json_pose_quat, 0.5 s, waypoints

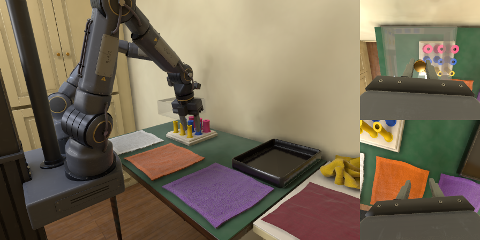R 445 -213 142, 23 8 -97, 34 -94 0, 49. L 643 105 208, 26 -2 -97, -8 -100 0, 29. Base. Camera -96 -868 412, 57 77 -27, 79 -61 -7
{"right": {"position": [0.445, -0.213, 0.142], "rotation": [0.021, -0.977, -0.172, -0.123], "gripper": 0.049}, "left": {"position": [0.643, 0.105, 0.208], "rotation": [0.004, 0.991, -0.039, 0.130], "gripper": 0.029}, "base": [0.000, 0.000, 0.000]}

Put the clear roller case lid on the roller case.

{"right": {"position": [0.444, -0.213, 0.142]}, "left": {"position": [0.625, 0.008, 0.202], "rotation": [0.006, 0.991, -0.040, 0.130], "gripper": 0.024}}
